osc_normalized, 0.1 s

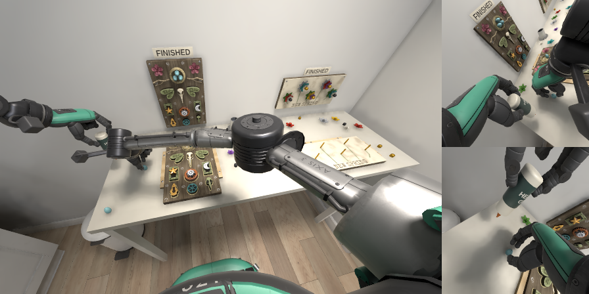R 514 205 42, -1 1 -100, 98 18 -1, 23, tips 15 28 125, 23 66 126, 6 65 126, -10 41 66, -21 39 59. L 542 287 162, 9 -7 -99, -75 65 -11, 28, tips 15 -25 124, 24 -68 125, 6 -68 125, -10 -43 55, -22 -42 51. Base. Head -12 42. Camera 111 -17 498, 68 -15 -72, -21 -98 1

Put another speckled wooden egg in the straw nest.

[-0.001, 0.001, -0.016, 0.000, 0.000, 0.000, 0.53, 0.000, 0.000, 0.000, 0.000, 0.000, 0.000, 0.000, 0.000, 0.000, 0.000, 0.000, 0.000, 0.000, 0.000, 0.000, 0.000, 0.000, 0.000, 0.000, 0.000, 0.000, 0.73, 0.000, 0.000, 0.000, 0.000, 0.000, 0.000, 0.000, 0.000, 0.000, 0.000, 0.000, 0.000, 0.000, 0.000, 0.000, 0.000, 0.000, 0.000, 0.000, 0.000]
